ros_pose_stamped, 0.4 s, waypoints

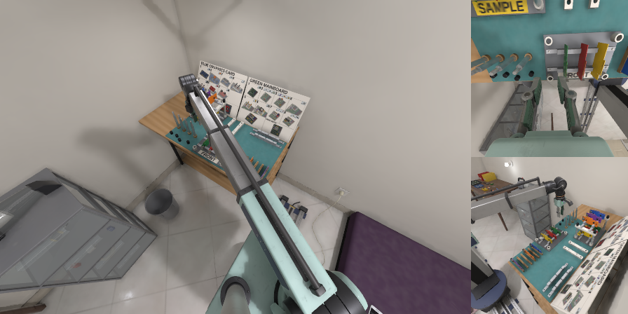R 469 773 197, 0 0 -100, 0 -100 0, 30. Base. Camera 15 210 826, 47 32 -82, 56 -83 0
pose: {position: {x: 0.4687, y: 0.7734, z: 0.1970}, orientation: {x: -1.000, y: -0.001, z: -0.001, w: 0.000}}
gripper: {position: 0.0300}
base: {forward: 0.0000, left: 0.0000, turn_left: 0.000}

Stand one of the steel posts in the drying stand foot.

pose: {position: {x: 0.4724, y: 0.8367, z: 0.1991}, orientation: {x: -1.000, y: -0.001, z: -0.001, w: 0.000}}
base: {forward: 0.0002, left: -0.0002, turn_left: 0.000}
